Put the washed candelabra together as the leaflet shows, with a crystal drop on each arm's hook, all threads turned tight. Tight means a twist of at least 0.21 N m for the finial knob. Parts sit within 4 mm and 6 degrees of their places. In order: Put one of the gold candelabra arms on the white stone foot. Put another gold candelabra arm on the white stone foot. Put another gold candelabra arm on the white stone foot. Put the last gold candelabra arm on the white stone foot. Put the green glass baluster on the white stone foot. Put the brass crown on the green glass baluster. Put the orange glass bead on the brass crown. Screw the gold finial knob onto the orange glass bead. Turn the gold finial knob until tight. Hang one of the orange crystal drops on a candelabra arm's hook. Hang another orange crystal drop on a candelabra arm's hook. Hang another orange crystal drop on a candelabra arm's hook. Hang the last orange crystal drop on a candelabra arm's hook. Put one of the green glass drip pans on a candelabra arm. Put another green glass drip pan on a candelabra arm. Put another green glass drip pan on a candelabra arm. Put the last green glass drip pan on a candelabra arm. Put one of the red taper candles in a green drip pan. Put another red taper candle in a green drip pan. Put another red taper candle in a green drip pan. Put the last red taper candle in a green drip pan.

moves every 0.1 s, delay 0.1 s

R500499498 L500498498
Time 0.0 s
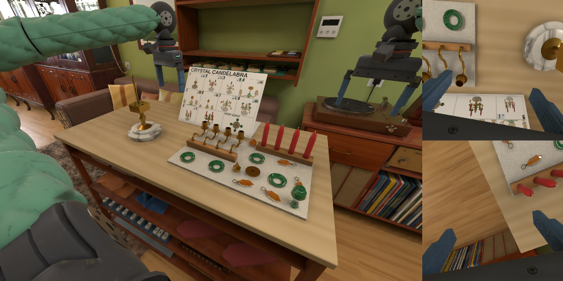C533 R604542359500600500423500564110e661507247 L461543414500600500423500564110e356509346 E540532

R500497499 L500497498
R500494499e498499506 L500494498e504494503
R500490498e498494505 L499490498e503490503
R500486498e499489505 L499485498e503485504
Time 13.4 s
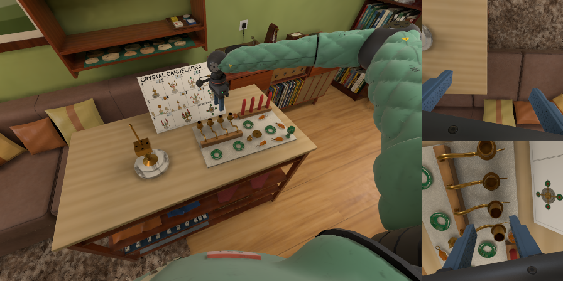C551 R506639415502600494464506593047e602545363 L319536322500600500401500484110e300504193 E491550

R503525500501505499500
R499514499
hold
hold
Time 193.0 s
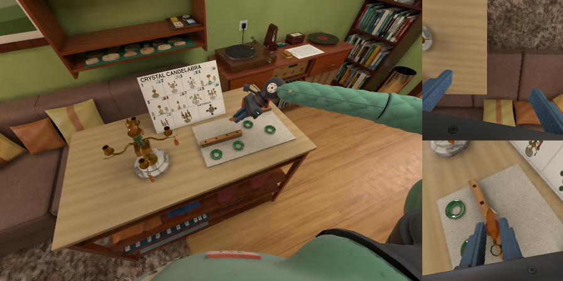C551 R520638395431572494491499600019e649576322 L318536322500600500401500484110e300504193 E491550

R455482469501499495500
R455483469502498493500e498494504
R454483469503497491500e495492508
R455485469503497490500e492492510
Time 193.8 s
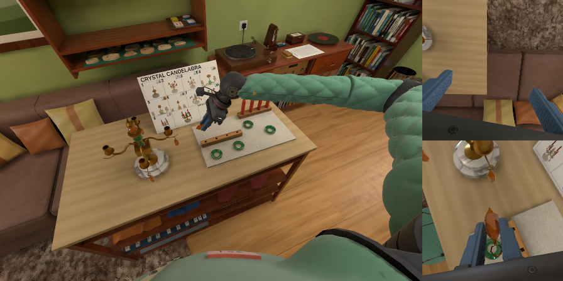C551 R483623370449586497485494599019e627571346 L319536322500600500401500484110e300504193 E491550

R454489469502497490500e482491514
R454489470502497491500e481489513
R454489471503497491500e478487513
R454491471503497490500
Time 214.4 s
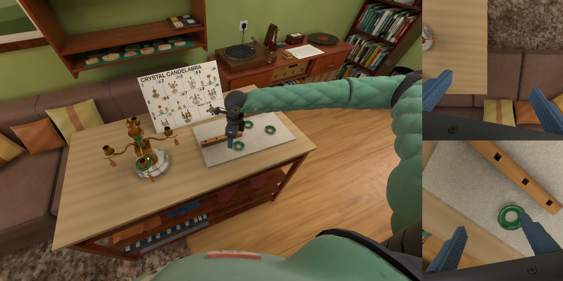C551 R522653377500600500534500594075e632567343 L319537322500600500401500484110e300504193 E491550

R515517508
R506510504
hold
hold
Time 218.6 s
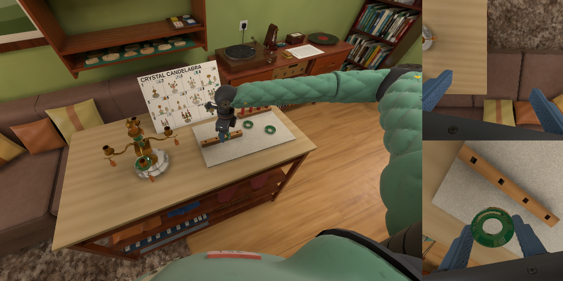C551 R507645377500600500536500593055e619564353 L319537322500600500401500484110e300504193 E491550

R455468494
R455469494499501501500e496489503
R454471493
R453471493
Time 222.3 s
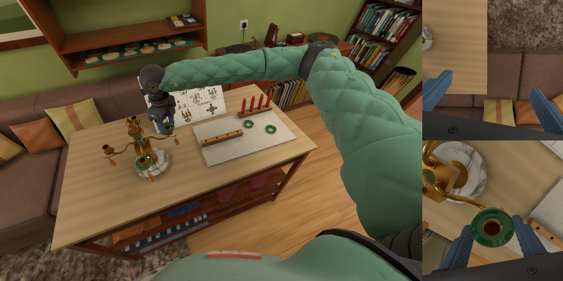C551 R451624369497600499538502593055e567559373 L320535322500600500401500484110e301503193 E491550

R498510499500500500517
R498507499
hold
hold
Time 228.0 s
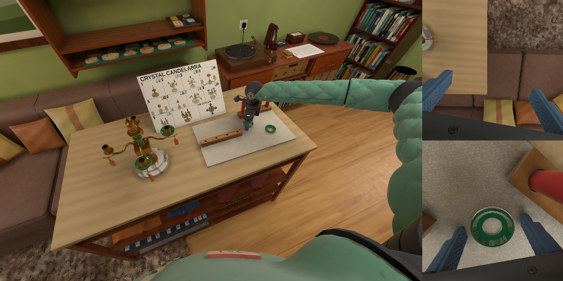C551 R545669417500600500535500594076e631569343 L319535322500600500401500484110e300504193 E491550

R498501498499500500460
R498501498500500500490
R498501499500500500490
R499501499500500500490
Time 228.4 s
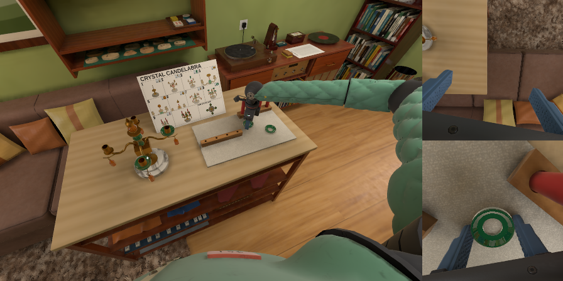C551 R545669417500600500535500594056e631569343 L319535322500600500401500484110e300504193 E491550

hold
hold
hold
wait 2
R498490499
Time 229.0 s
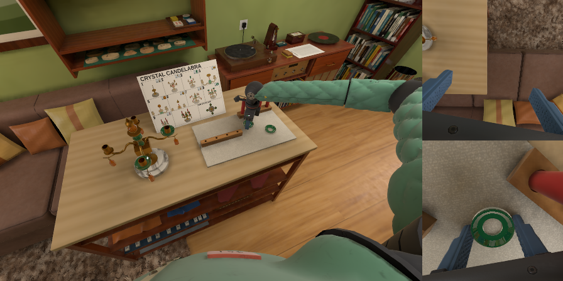C551 R545669417500600500535500594056e631569343 L319535322500600500401500484110e300504193 E491550

R497479498
R494470496
R490468492499499500500
R484465489
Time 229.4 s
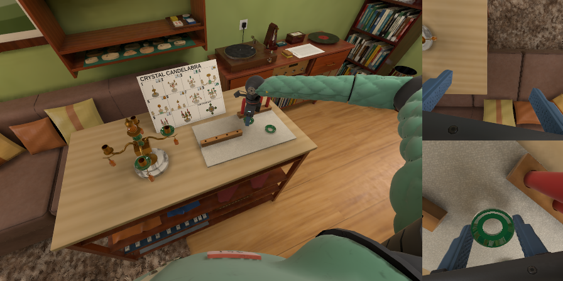C551 R544659416500600501535499594056e632567342 L319535322500600500401500484110e300504193 E491550

R478465486499498499500e511489492
R470465482499498499500e509488494
R464467478499497500500
R458469476499497500500
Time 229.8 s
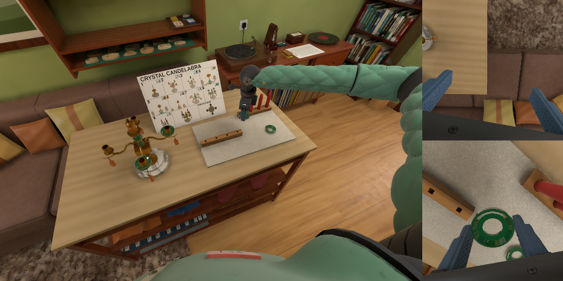C551 R533643409500600500532500595056e629560345 L319536322500600500401500484110e300504193 E491550

R456472477499497500500
R453475477499498500500
R450476477499498500500e496496503
R449478478499497499500e493496505
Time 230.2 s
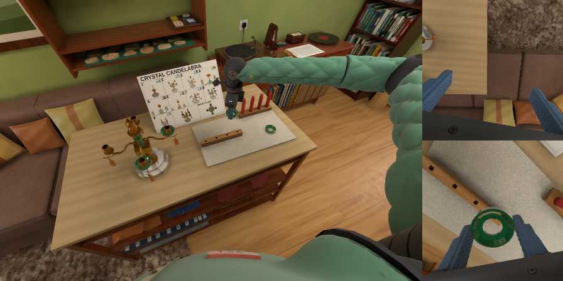C551 R514632399500600500529500596056e620557353 L319536322500600500401500484110e300504193 E491550

R449480480499497499500e493496505
R448482482499497500500e492497505
R446482483499497500500
R445484483499498500500
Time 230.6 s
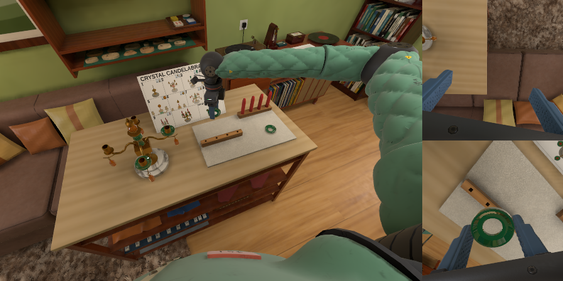C551 R496624392501600499525501597056e608554360 L319535322500600500401500484110e301504193 E491550

R445485485499498500500
R445485487500497500500
R444486489500497501500e486496505
R443488490500497501500
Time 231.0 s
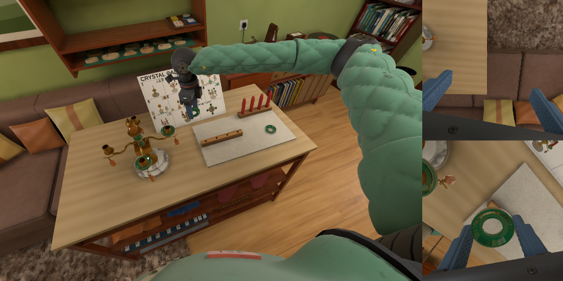C551 R473617386502600498521502598056e589553368 L319536322500600500401500484110e301503193 E491550

R443489492499498500500
R444491493499498500500
R443492495500497500500
R442493497500497500500
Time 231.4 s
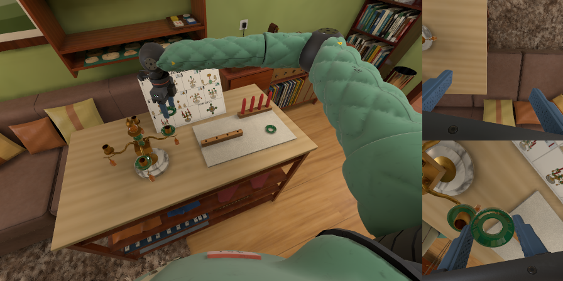C551 R447612383502600497517503598056e561550375 L320535322500600500401500484110e301503193 E491550

R443494499500498500500
R444497501500498501500
R446501503500498501500
R453505504500498500500
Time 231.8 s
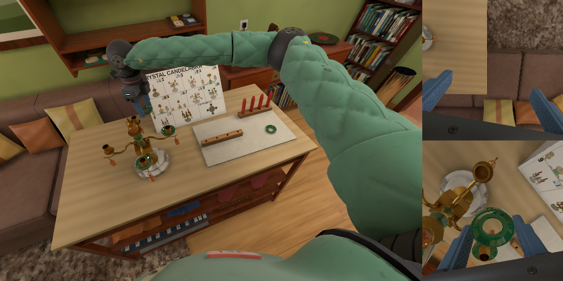C551 R424610383502600496514503599056e538551375 L320535322500600500401500484110e302503193 E491550

R462509505
R475514504
R485516503500499501500
R493511501
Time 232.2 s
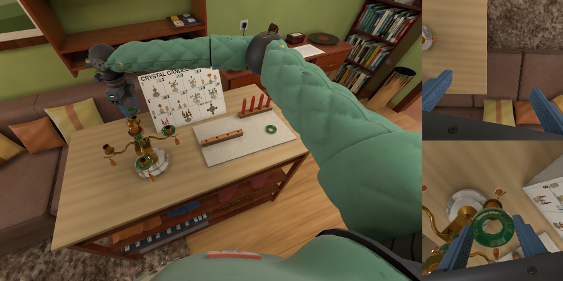C551 R413615385502600496512504599056e527554374 L320535322500600500401500484110e302503193 E491550

hold
hold
hold
hold
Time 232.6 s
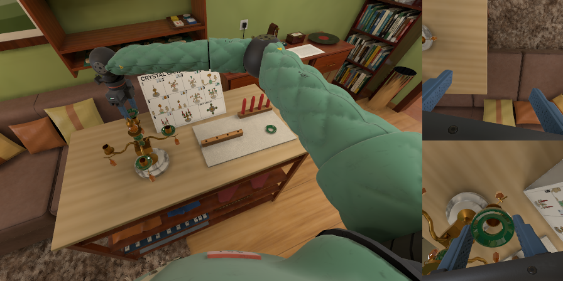C551 R412616385501600496512504599056e526554374 L320535322500600500401500484110e302503193 E491550

hold
R499501501
R500501501
hold
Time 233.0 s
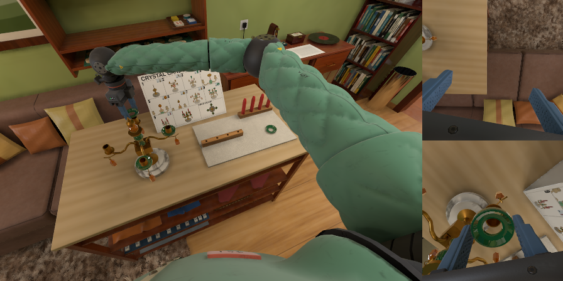C551 R412616385501600496512504599056e526554374 L320535322500600500401500484110e302503193 E491550

hold
hold
R499508500
R499515500
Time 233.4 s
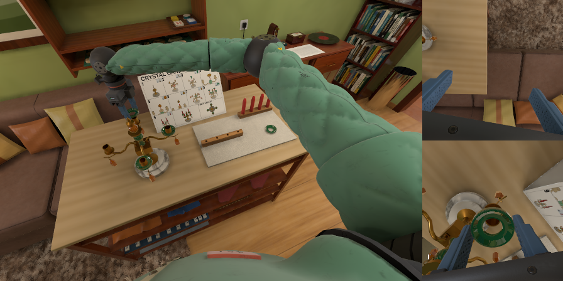C551 R412616385501600496512503599056e526555374 L320535322500600500401500484110e302503193 E491550

R499516499
R499512499
R499510499
R499508500
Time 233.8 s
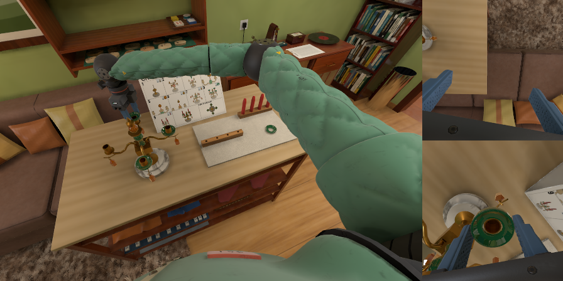C551 R412621385501600496512504599056e526558374 L320535322500600500401500484110e302503193 E491550

R499505500
hold
hold
R499506499
R499511499
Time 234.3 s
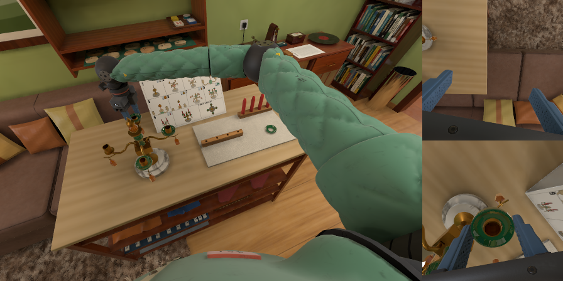C551 R412622385501600496512504599056e526558374 L320535322500600500401500484110e302503193 E491550

R499513499
R499511500501500500515
hold
hold
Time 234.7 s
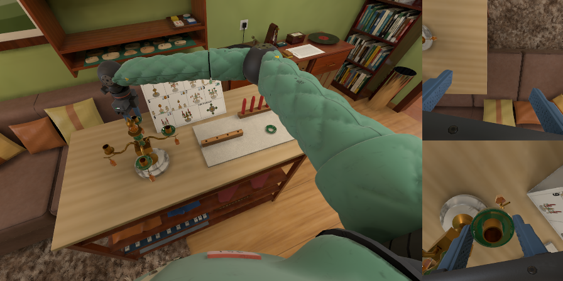C551 R412627385501600497512503599056e527560373 L320535322500600500401500484110e302503193 E491550

hold
hold
hold
R499490500
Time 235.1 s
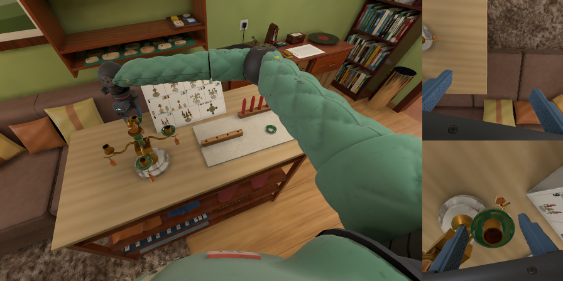C551 R412627385501600497512503599071e527560373 L320535322500600500401500484110e302503193 E491550

R499479500e538487505
R503475501e539482506
R509480502500500500504e545486506
R520487503
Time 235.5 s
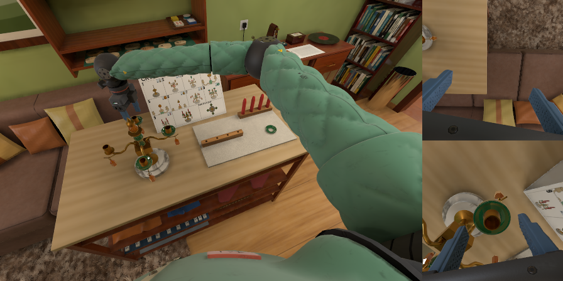C551 R415617385501600497512503599071e529554374 L320535322500600500401500484110e302503193 E491550

R530490505
R543498507
R551503507
R555507507
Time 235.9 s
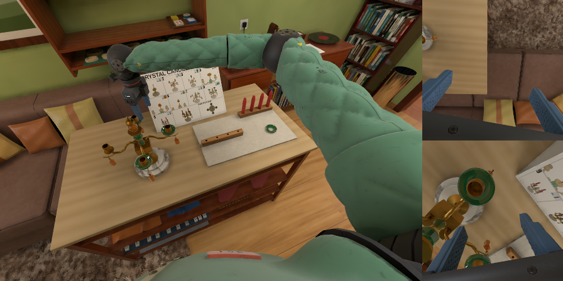C551 R428615387501600497512503599075e540552375 L320534322500600500401500484110e302502193 E491550

R555509507
R554511507
R555512507500499499500
R554513506
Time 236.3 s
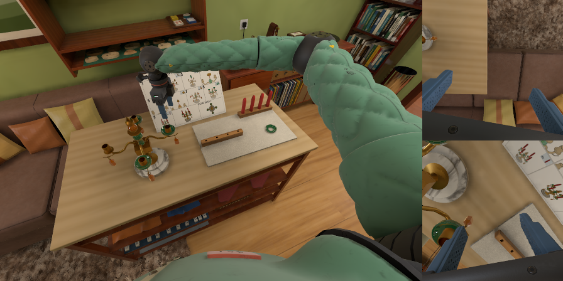C551 R455619391501600498511502599075e568553373 L320534322500600500401500484110e301503193 E491550

R554513507e586505478
R554514507500500500500e583504475
R555514507
R555516506
